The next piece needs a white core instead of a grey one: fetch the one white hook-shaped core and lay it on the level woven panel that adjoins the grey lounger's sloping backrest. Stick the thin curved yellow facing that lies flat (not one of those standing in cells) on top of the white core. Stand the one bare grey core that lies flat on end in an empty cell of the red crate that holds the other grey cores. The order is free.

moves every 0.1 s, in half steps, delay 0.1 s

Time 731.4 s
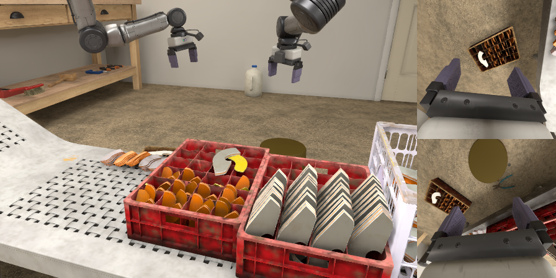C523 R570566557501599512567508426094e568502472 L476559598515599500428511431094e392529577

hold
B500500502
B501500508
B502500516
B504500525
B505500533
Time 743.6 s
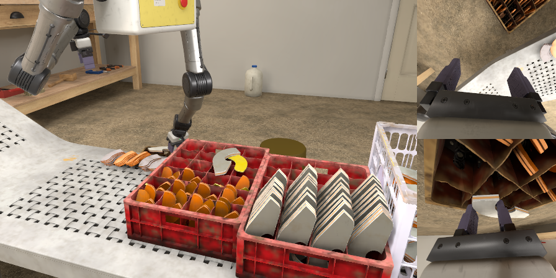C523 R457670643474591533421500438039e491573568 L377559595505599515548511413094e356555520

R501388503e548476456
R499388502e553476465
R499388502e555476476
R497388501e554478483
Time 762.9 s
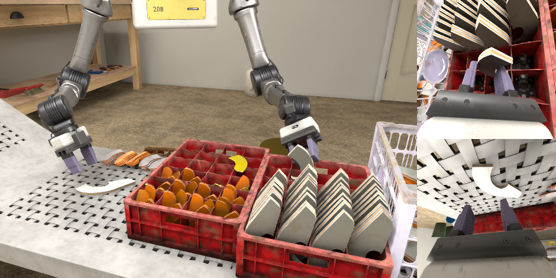C523 R410613469538591482542500591052e376569557 L563596441502552415420552530036e554569562

L500518500502500501512e498500499
hold
hold
hold
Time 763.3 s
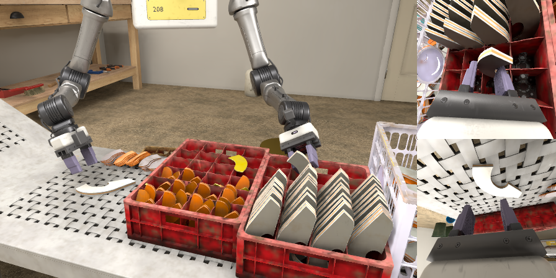C523 R410613469538591482542500591052e376569557 L563600441501553415420551531039e554569562

hold
L500500500
hold
hold
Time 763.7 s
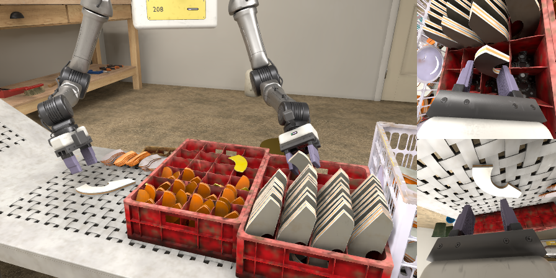C523 R410613469538591482542500591052e376569557 L563600441501553415420551531048e554569562

R520492500496488505500 L501490513
R543484502491474509500 L499478530
R573474502486460516500e511502476 L508466550509500500500
R594470505484450521500e517504466 L521458560520500500500
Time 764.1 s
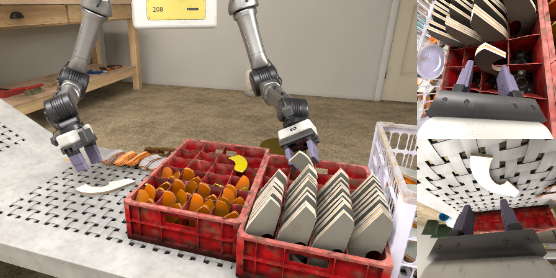C523 R417610469535592483526507596052e377569555 L562596447501555416420551532048e555570567

R610468504481442522500e522504455 L546456558533500500500
R614472501481440522500e526502448 L567460550544500500500
R613474498481440522500e532502444 L575462543548500500500
R610476499481442522500e540502441 L571468537546500501500
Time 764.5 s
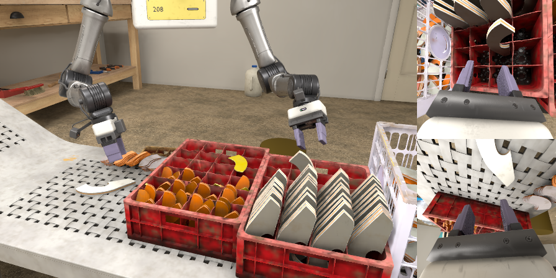C523 R437605470528595484488520597052e380570548 L572589457502573432420542543048e563568570

R611478502481442522500e545500439 L555478529535500500500
R610480504480442524497e552498438 L536486523523500502500
R610482504480440524500e559494437 L516494514513500501500
R608484503481442522500e563492438
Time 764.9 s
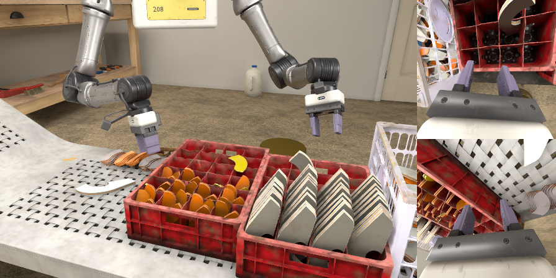C523 R461601470519596480445527579052e390570535 L582585463501586449419531551048e573562566

R612482500481442522500e569488439
R612484500481442522500e573484441
R614482501481440522500e578480443
R611484502481440522500
